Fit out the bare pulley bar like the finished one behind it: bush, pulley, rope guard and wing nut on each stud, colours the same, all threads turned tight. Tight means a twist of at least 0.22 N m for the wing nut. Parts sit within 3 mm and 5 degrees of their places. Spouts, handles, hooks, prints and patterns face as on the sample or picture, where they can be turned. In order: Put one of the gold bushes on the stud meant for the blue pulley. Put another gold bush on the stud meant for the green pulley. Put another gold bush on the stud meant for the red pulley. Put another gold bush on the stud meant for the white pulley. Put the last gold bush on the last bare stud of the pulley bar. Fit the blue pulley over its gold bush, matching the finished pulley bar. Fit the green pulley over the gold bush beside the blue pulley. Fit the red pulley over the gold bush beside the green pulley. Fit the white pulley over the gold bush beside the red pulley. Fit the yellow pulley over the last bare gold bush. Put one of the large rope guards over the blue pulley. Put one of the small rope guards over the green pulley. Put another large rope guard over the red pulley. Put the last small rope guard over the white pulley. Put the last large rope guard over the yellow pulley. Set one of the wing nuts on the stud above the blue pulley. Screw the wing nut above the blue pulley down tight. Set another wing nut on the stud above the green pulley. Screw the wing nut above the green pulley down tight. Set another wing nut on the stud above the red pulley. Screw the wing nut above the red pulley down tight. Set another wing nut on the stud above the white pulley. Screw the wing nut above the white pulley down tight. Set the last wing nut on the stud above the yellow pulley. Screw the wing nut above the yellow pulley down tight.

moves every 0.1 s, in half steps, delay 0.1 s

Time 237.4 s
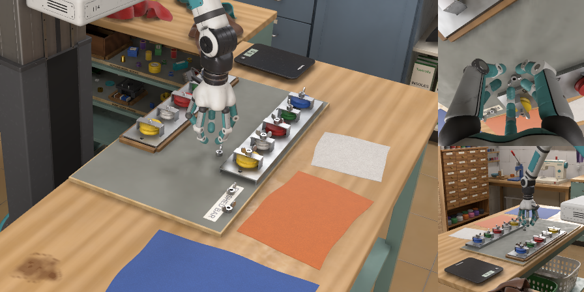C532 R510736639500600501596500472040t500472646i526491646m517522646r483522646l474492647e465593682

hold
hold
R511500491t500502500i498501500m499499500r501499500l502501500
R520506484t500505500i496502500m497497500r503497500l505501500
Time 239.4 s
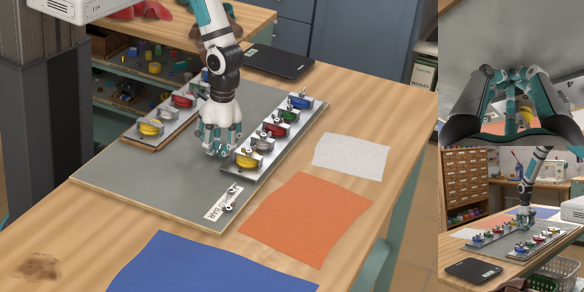C532 R514745635500600500596500473014t500487643i512494643m510512644r490512644l488494642e469602679

R498466502500498498500
R495444511500490498500i494504496
R493430525500482500500l506504496
R489432551500478500500
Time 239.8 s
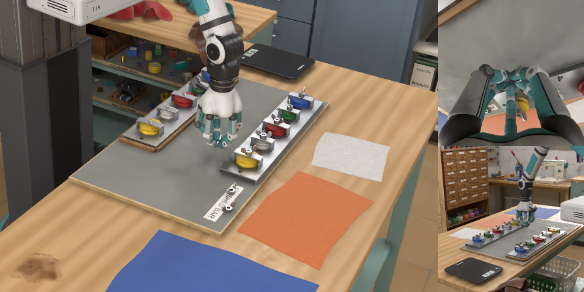C532 R514735638501600500598499480014t500487643i512494642m510512644r490512644l488494643e466594683

R486448576500476500500
R484468590500474500500
R482486596502474502500
R481496601502476502500
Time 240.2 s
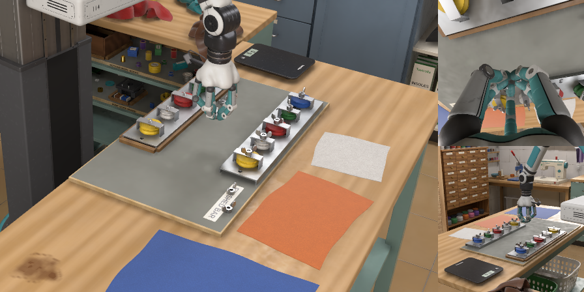C532 R511727656500600500600500498014t500487643i512494642m510512644r490512644l488494643e462583694

R481498601500476500500
R481498601500474500500
R481498601502474500500
R480498599502474500500
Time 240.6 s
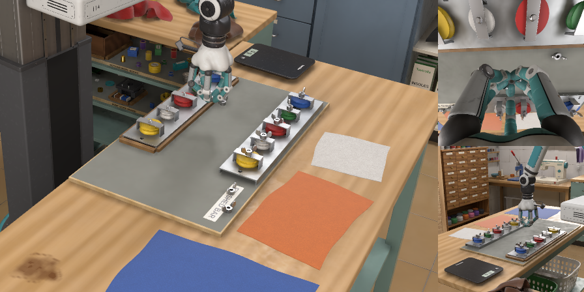C532 R507727677500600500599500517014t500487643i512494642m510512644r490512644l488494643e461577704

R480498599502476500500
R480498599502476500500r507494495
R482500598500476500500
R482504592500476500500
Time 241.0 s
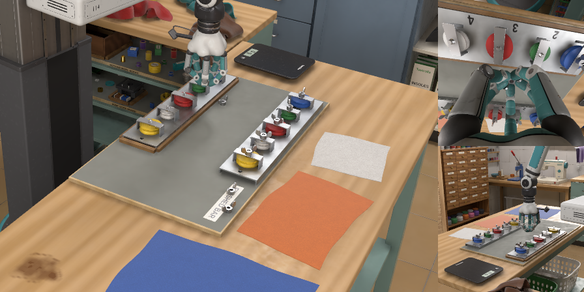C532 R504727699500600500594500535014t500487643i512494642m510512644r490512644l488494643e460574715

R482508580502478500500
R487516552502484500500
R493520527502492500500
R495514509502496500500
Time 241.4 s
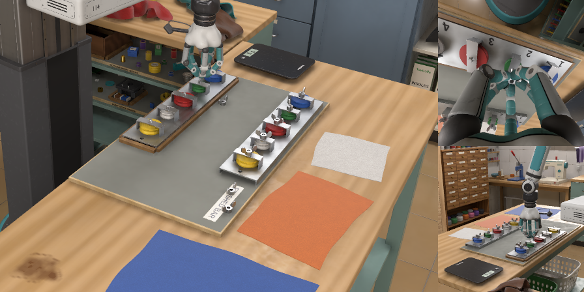C532 R501731711500600500589500546014t500487643i512494642m510512644r490512644l488494643e463574720

hold
Rr506493495
R498498500
Rl505504497
R496500498
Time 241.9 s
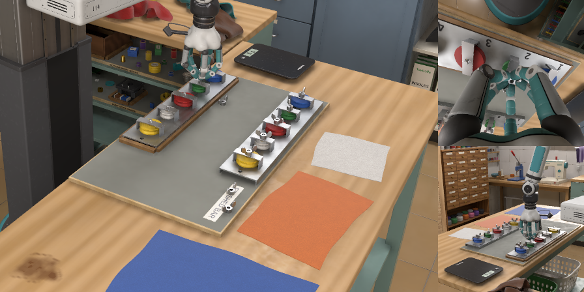C532 R501731711500600501589500546014t500487643i512494642m510512644r490512644l488494643e463574720

R494502497
R494506499
R496508500
R498510500
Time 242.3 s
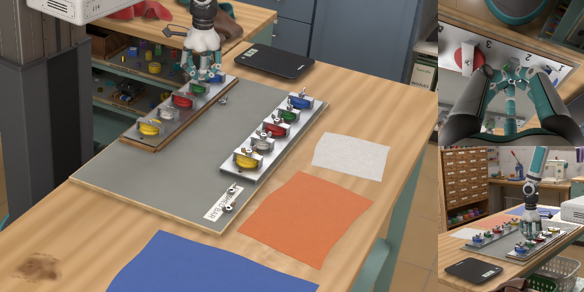C532 R501733711500600501589500546014t500487643i512494642m510512644r490512644l488494643e464575719

R498508498
R498504498r505494496l506505496
R498502500i494506496m495494496
Rl506506496
hold
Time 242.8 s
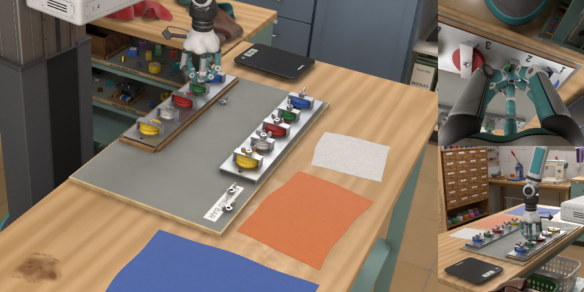C532 R501734711500600501589500546014t500486643i512493642m510512643r490512643l488494643e465576719

R498502500500516500500t500507496i488508492m491489492r509489492l512508492
R498502500500558500500t500515490i478511482m485480483r515480483l522511482
R498500500500592500500t500517488i475512479m484478480r516478480l525512479
R498500500500606500500i476513479
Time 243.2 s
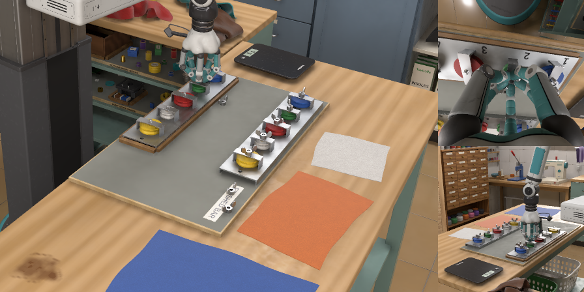C532 R500734711500600501599500512011t500488642i511493642m509511643r491510643l489495642e465576719

R498500502500610500500m484478480l524510480
R498500502500610500500
R500500500500610500500
R500502500500610500500
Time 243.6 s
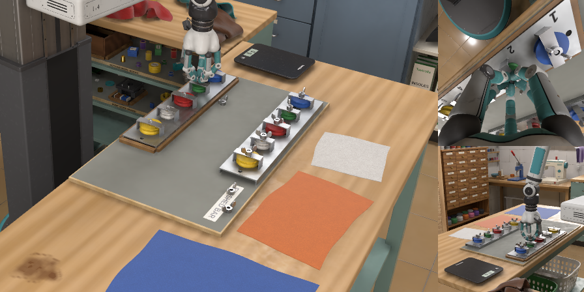C532 R500734711500600500578500437011t500488642i511493642m509511643r491510643l490495642e465576719

R500502500500606500500t500512492i480510484m487482484r513483485l519508485
R500500500500570500500t500505497i492505495m494492495r505493495l508503495
R500500500500528500500t500499500i500500501m500500501r500500501l500500501
Ri501500500m500501500r500501500l499500500
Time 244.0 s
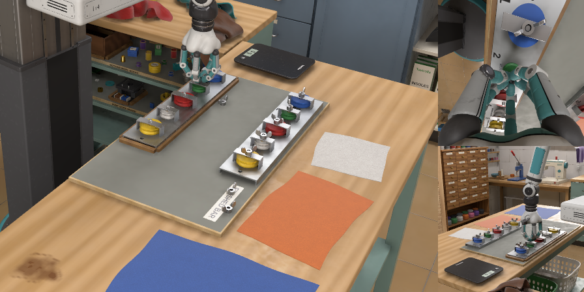C532 R501734712500600500537500407013t500487642i511493642m510512644r490511643l488495643e465576720

hold
R498502498t500500499i501500499m500500499r500500499l500500499
Rt500498499i503500499m501501499r499501499l498500499
Rt500492501i509499502m505506501r495506501l491498501
Rt500486503i518498504m509513502r491513502l482496503
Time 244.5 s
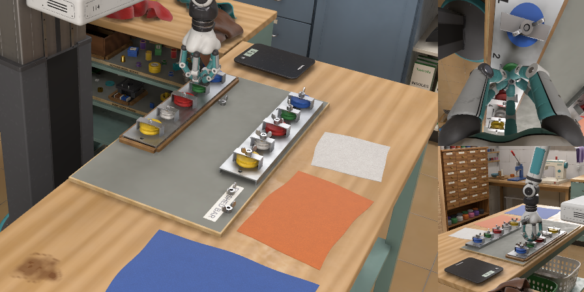C532 R501734712500600500537500407017t500485642i513491641m511514643r489513643l487494642e465576719

Rt500485504i523497505m509513503r491514503l480495504
Rt500488503i522498504m506509502r494510502l487497503
Ri510499502r497505502
R498498500500498500500t500496501i501500501m501502501
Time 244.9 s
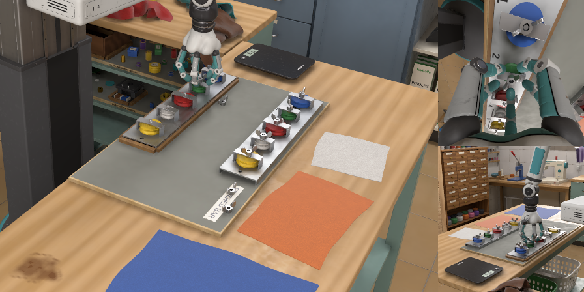C532 R501734711500600500537500407048t500469646i536489647m520526646r481526646l468490646e465576719

R500496498500476500500t500494501i499499500m502504501r497504501l496499501
R502492498500448500500t500492500i503498499m504507500r496506500l493498500
R506490495500436498500t500490500i506498500m505508500r495508500l491497500
R509490493500434498500i506498500r496506500
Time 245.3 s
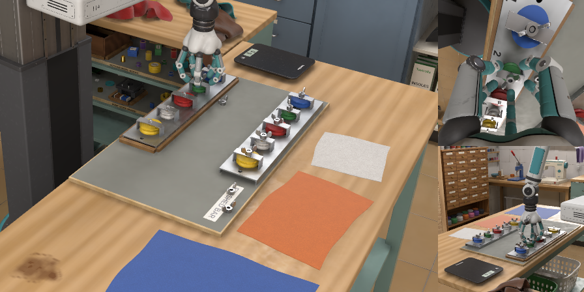C532 R501733711500600500559500419060t500461647i537488646m522531647r477531647l464488647e465576719

R515492490500436500500m503504500
R519492490500442500500t500499500
R528494501500464500500
R536496512500486500500
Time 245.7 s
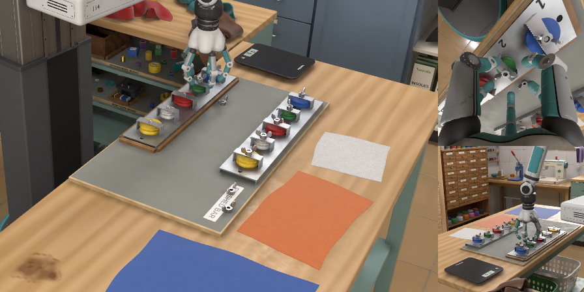C532 R505732710500600500587500451072t500456646i542486647m526536646r474535647l459487647e465576719

R541498508
R539500492
R529500473
R514498460
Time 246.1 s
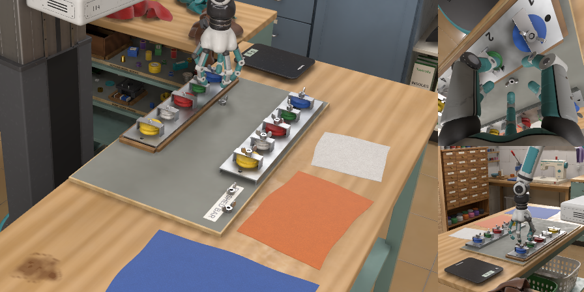C532 R514732710500600500589500454073t500455647i542486647m526536646r474535647l458487647e469579719

R496498458
R478498462t500503500
R461498478t500503500
R453500495
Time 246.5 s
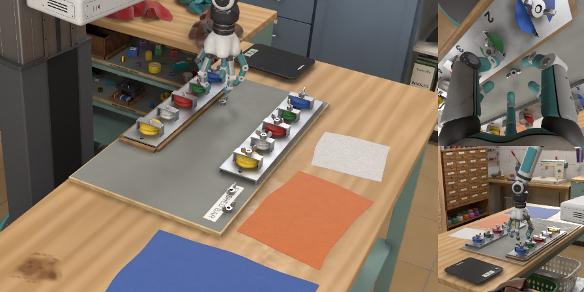C532 R513732702500600501588500453071t500457646i542486647m526536646r474535647l458487647e467578715

R456500517
R467500532t500497500
R486500542t500496501
R506500542t500495501
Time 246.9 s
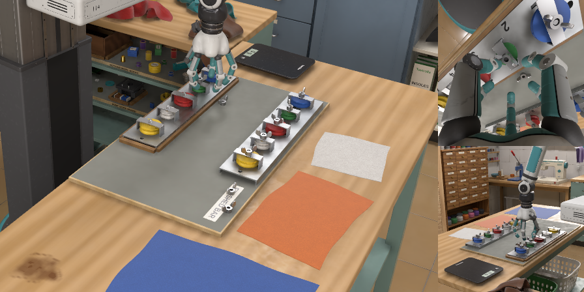C532 R506732706500600500589500454070t500459646i542486647m526536646r474535647l458487647e465576718

R525500531t500495501
R538498516
R540498494
R531498475
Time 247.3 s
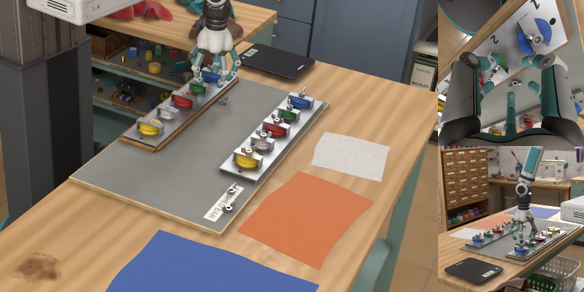C532 R512732711500600500589500454074t500452647i542486647m526536646r474535647l458487647e468578720

R516498462t500503499
R499498456t500505499
R478498462t500506499
R461498472
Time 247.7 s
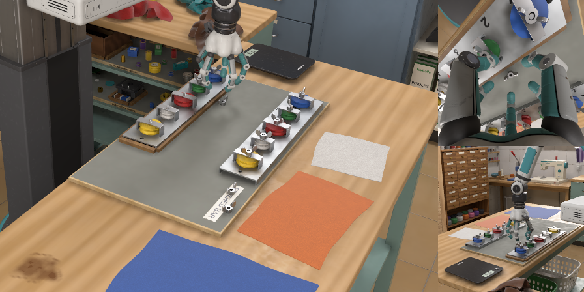C532 R515732704500600500588500453073t500454647i542486647m526536646r474535647l458487647e468579716

R453500493t500502500
R455500515t500499500
R467500532
R484500542t500496501
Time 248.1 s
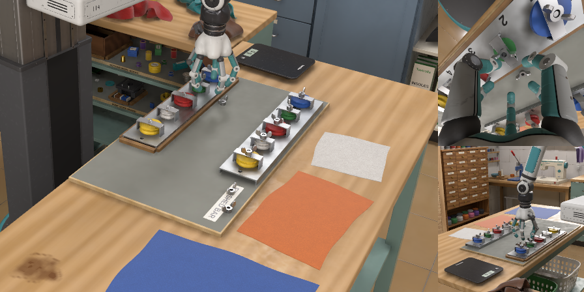C532 R507732703500600500589500453069t500461646i542486647m526536646r474535647l458487647e465577716

R506500542t500494501
R524500534
R536498514t500496501
R542498496
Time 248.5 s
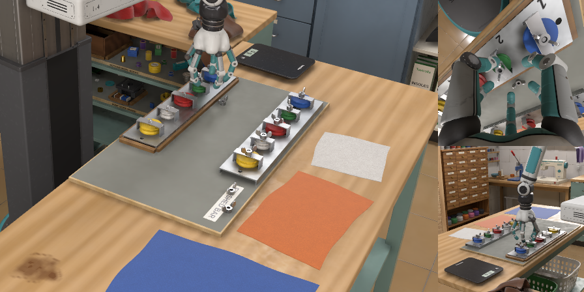C532 R509732711500600500589500454073t500454647i542486647m526536646r474535647l458487647e468578720

R532498476t500501500
R520500462t500504499
R500498458t500505499
R480498460t500506499
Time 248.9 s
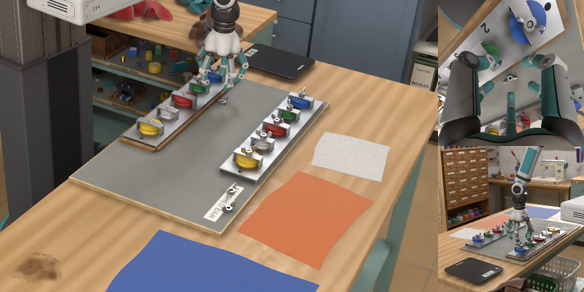C532 R516732706500600500589500453075t500452647i542486647m526536646r474535647l458487647e469579717

R463498474t500505499
R453500489
R455500513
R465500530
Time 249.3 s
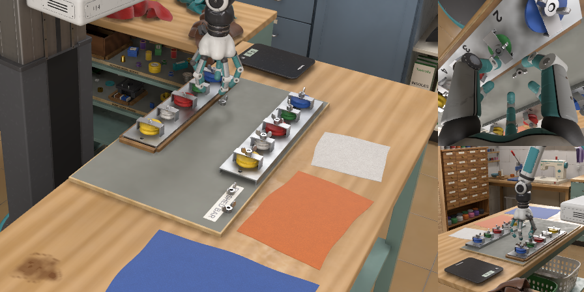C532 R509732702500600500588500453069t500460645i542486647m526536646r474535647l458487647e466577715

R482500540t500496501
R502500542t500495502
R522498534t500495502
R536498520t500496501
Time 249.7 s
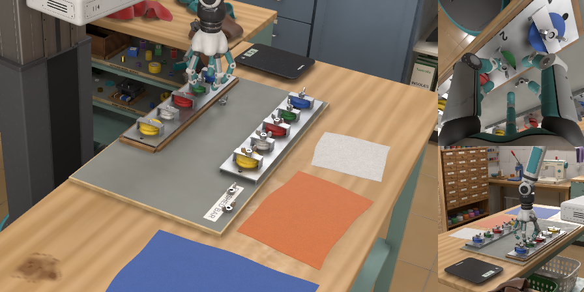C532 R507733710500600500589500454072t500457647i542486647m526536646r474535647l458487647e467577719

R540498498
R534498478
R520500464t500503499
R503498455
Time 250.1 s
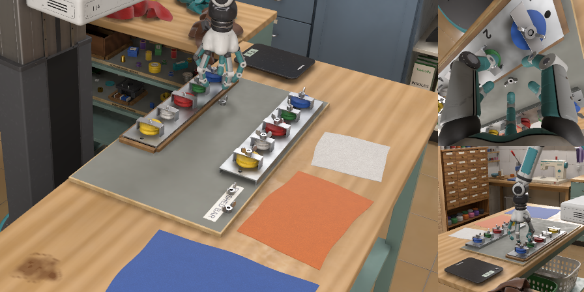C532 R515733708500600500589500454075t500451648i542486647m526536646r474535647l458487647e470579718

R482498460t500506499
R463500470
R455500491t500503500
R453500511
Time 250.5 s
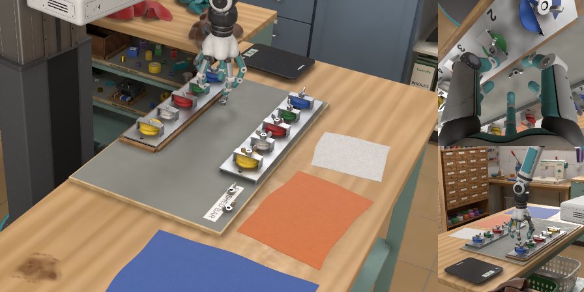C532 R511733701500600501588500453070t500459646i542486647m526536646r474535647l458487647e467578715

R465500528t500498500
R480500540t500496501
R502498540t500494501
R516498535t500497501i498501500m499499500r501499500l501500500
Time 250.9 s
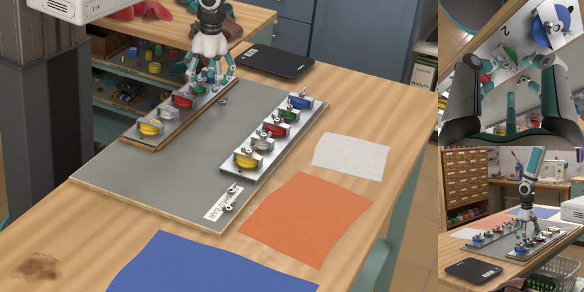C532 R506733707500600500589500454070t500459646i542486647m526536646r474535647l458487646e466577718

R500500522m499498500l502500500
R475500509502498500500t500501500m499499500l501500500
R462498500502482500500i496501500m498497500r503496500l504501500
R462500498500460500500i495501500m497496500r503496500l504502500
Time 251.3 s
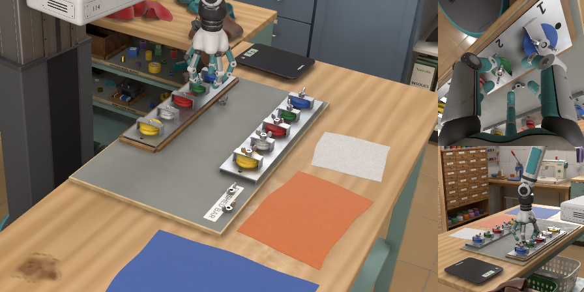C532 R505733711500600501590500456070t500456647i540487647m525535646r475534647l460487646e465576719

R476502501500450498500i495502500r503496500l504502500
R492502501500448498500i495502500m497496500r503496500l504502500
R498502500500446500500m497496500l504501500
R498500500500446500500t500508498i492503497m495493497r505493497l508502497
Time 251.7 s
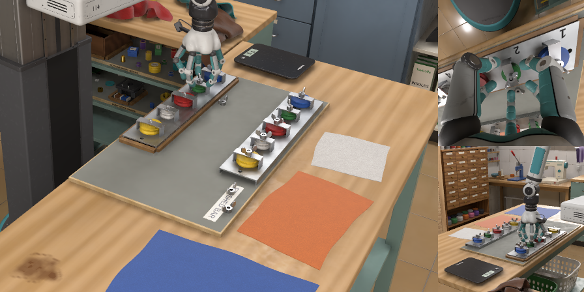C532 R501734711500600501600500491062t500456647i535489647m522530646r479530647l464489646e465576719

R498498498500448500500t500502500i499500500m500499500r501499500l501500500
R498498498500450500500t500504500m500500501l501500500
R498500500500468500500t500503500
R496500500500488500500t500505500l500500501
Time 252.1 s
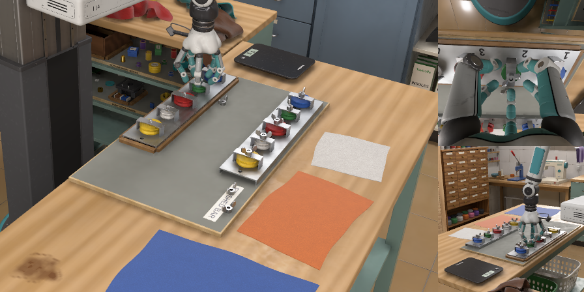C532 R501734711500600501596500528056t500461647i532490646m520528646r480527646l467489646e465576719

Rt500504499i495502498m496495498r503496498l504502499
Rt500511496i483506493m489485493r510485493l517506494
Rt500501500i499500500m499499500r500499500l501500500
Rt500502502i501500502m500501502r499500502l500500502
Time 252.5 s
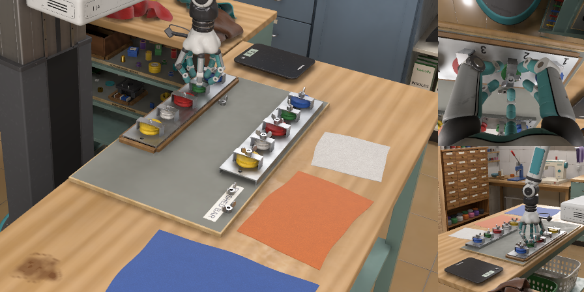C532 R501734711500600501595500530038t500469644i524492643m515520644r485520643l475492644e465576719

R498498500t500503503i502499504m501502504r499502504l495498503
Rt500508501i495502501m497496501r503496501l497499501
Rt500511500i490503500m494492500r506492500
Rt500511500i489503500m493490500r507491500
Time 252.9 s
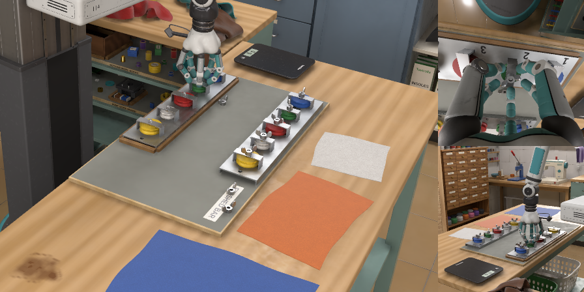C532 R501734711500600501595500530036t500474647i525492647m515521647r485521647l470490647e465576719

Rt500511500i489504500m493490500r507490500
Rt500510499i498501499m496494499l501500500
Rt500506497i491503495m495493495r505494496l511503497
Rt500509494i485506491m492488491r508489491l518506494
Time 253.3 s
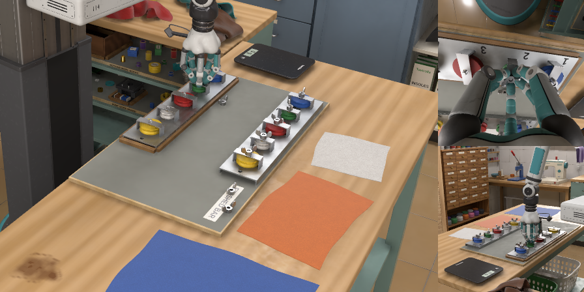C532 R501734711500600501595500530014t500485647i517494647m509512647r491512647l470490646e465576719

R498498498500502498500t500513492i479508488m488484487r511484487l522508490
R498496498500522498500t500510494i487507493m490487491r509487491l514506494
R498496500500548500500t500510494m490486490r509487491l513506494
R500498500500566500500t500511493i488508492m488484488r510484488l507507496
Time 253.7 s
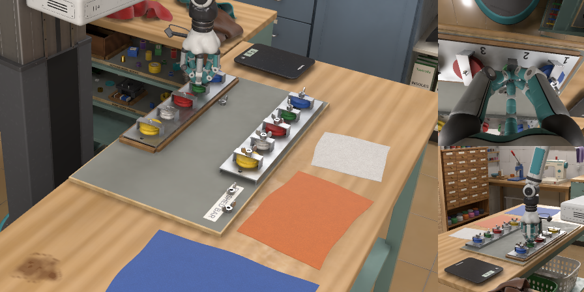C532 R501734711500600501598500519011t500487645i511493645m508511646r493512646l484492642e465576719

R500498498500576500500i489510492l501505499
R500496498500580500500i489512491r510482487
R498498498500580500500i489513491m488485488l501504499
R498498498500580500500i489514491
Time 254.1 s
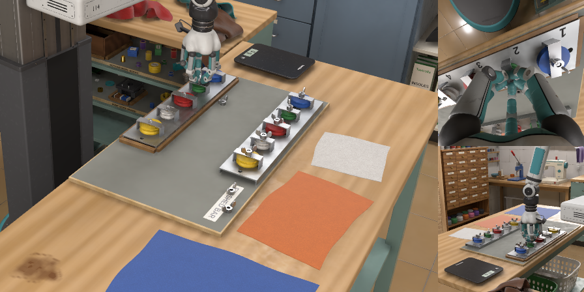C532 R501734712500600500594500465011t500487645i510492645m508510645r494512646l485494642e465576719

R498498498500582500500i489515491m488484487r508483488l501504499
R498498498500582500500i490516491
R498498498500580500500i491518491r508482488
R498498496502562500500t500508496m487485487r507481488l502502499
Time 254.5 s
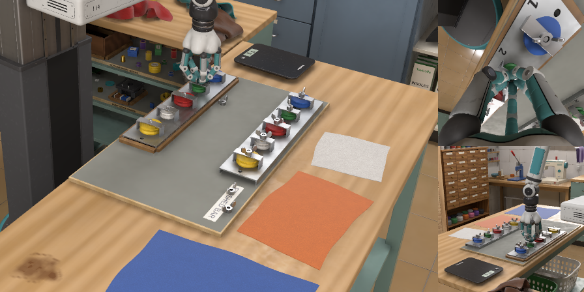C532 R501734712500600500558500419009t500489643i508490644m509509645r495513645l485496642e465576720

R498498496502542500500t500504498i497516495m489489491r503485492l497499501
R496498496500530500500t500500501i502511499m493495496r500489495l492497504
R496500498500528500500m495498498r497492497
R498500498502528500500i498509498m496499499r499495499l499499501
